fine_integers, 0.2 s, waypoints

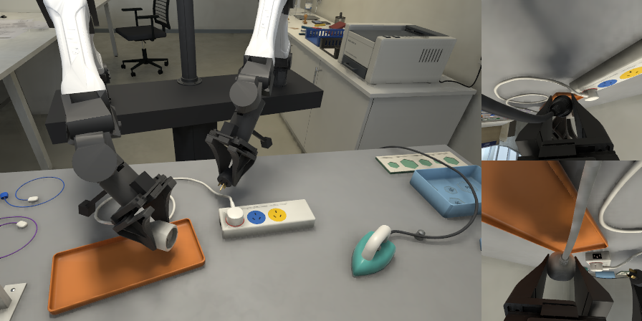R 581 -208 54, 44 54 -71, -77 64 1, 45. L 466 -23 62, 40 -55 -73, 84 53 6, 35. Camera 988 -211 505, -76 31 -57, 35 93 4
58052,-20790,5443,-10165,21814,4296,4525,46580,-2334,6220,11973,21202,-3962,3514

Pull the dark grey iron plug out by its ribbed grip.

58052,-20790,5443,-10165,21814,4296,3525,47389,-6293,7265,12274,20724,-4168,2510
